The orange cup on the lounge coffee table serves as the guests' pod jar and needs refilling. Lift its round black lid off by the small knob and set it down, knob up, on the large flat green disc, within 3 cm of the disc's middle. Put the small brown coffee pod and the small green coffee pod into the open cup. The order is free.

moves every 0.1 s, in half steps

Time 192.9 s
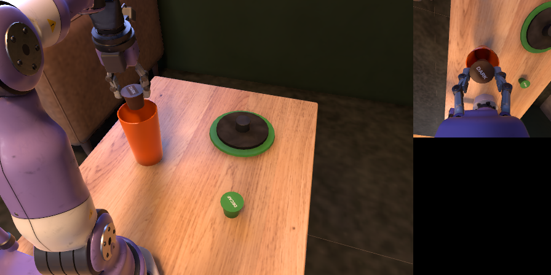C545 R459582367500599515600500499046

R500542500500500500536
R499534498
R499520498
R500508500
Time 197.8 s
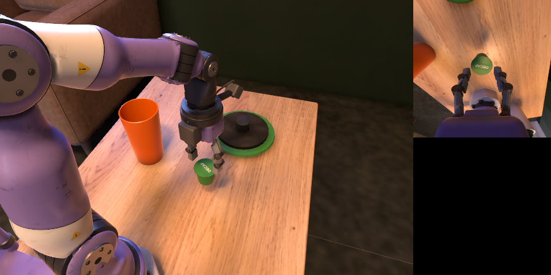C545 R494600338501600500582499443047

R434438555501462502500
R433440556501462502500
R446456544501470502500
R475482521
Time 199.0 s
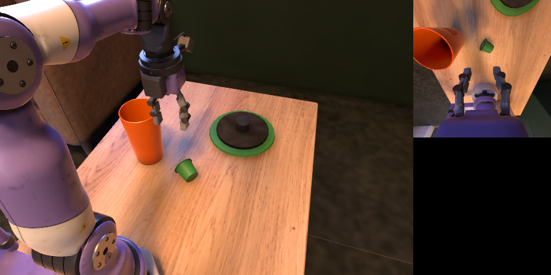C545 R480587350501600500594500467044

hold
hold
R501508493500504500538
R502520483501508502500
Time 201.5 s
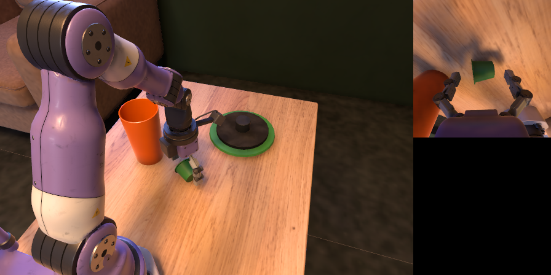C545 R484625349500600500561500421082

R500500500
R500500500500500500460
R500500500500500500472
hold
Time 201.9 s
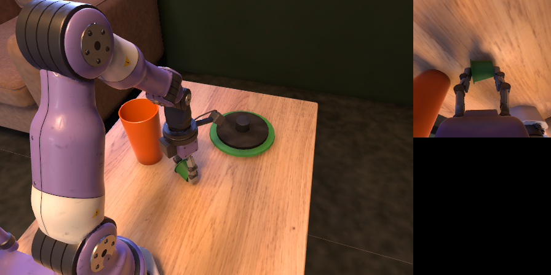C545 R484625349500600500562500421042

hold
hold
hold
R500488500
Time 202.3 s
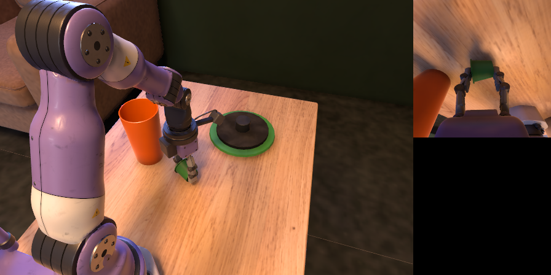C545 R484624349500600500562500421040

R500470500500500500494
R497442499500496500500
R494416497500490500500
R485400494498484501500
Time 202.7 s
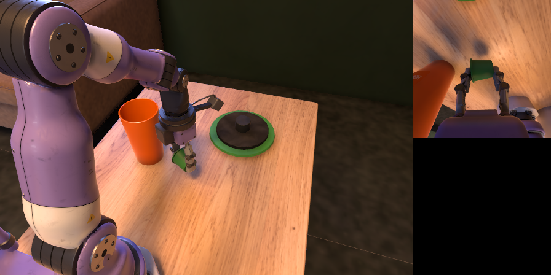C545 R483612349500600501564500423039

R476396495498476501500
R464400497498470501500
R455410502498466501500
R450426514500462500500
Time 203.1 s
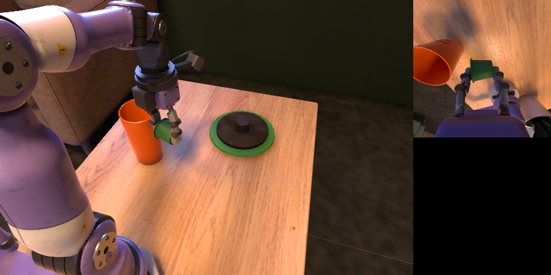C545 R476590348501600500579500439039

R448442527501462502500
R447456541499462503500
R450468553498464501500
R458480560500472500500
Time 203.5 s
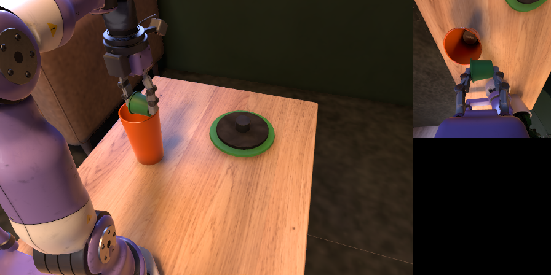C545 R464580357501600499593499463039

R468490557501480502500
R480498543501488502500
R490504526
R495506512
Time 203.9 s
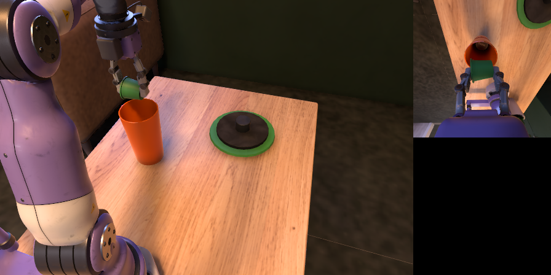C545 R460579366500600499596500472039

R498502505
hold
hold
R500514500
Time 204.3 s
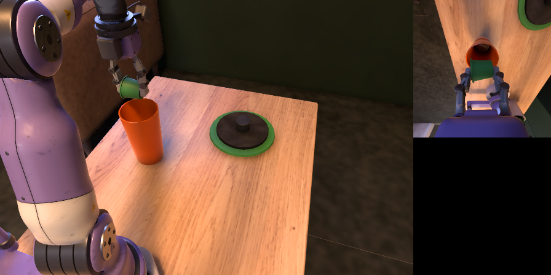C545 R459579367500600500596500472039

R500528500
R500538500
R500542500500498500540
R500532500500498500540
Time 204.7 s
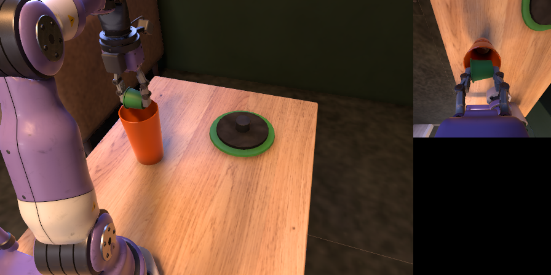C545 R459587367500600500596500473039

R502520499500500500540
R500508500500500500540
R500502500500500500540
R500500500502500499530
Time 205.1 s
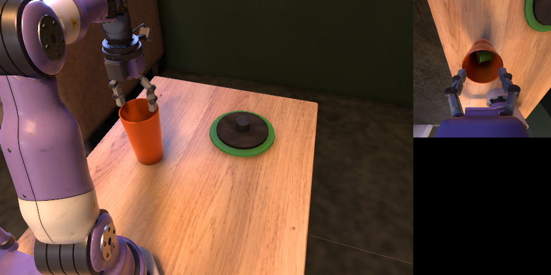C545 R459589367500600499596500473074

hold
hold
hold
hold
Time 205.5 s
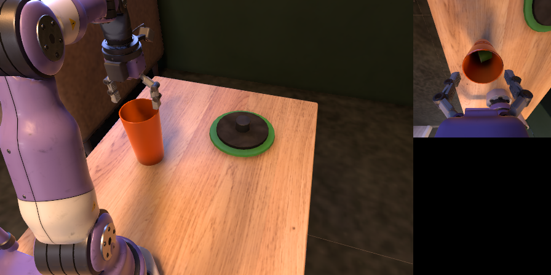C545 R459590367500600500596500473082

hold
hold
R499490498
R500478496
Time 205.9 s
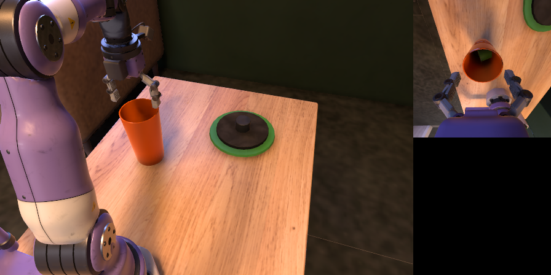C545 R459588366500600500596500473082

R500462488
R499448478
R500446463
R500452452
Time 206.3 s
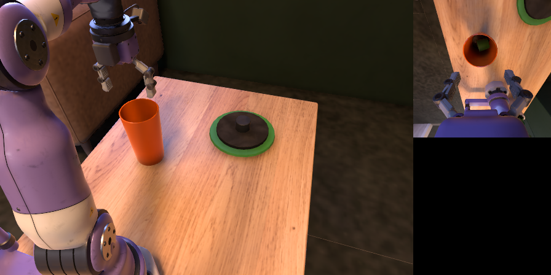C545 R459577360500600501596500473082

R499464453498500501500
R498476460
R500486470
R501492481
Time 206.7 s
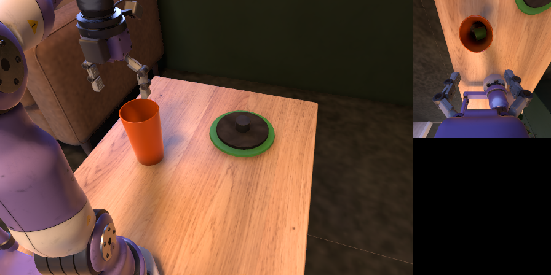C545 R459572352500600500596500473082

hold
hold
hold
hold
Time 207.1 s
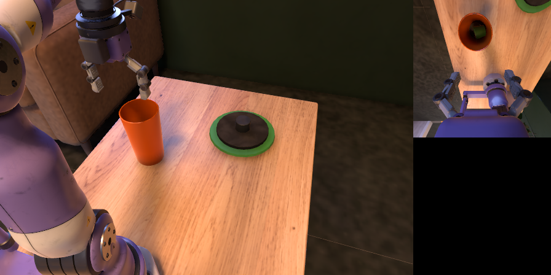C545 R459572352500600500596500473082

hold
hold
hold
hold
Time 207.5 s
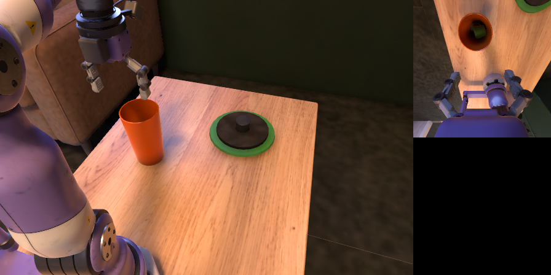C545 R459572352500600500596500473082

done
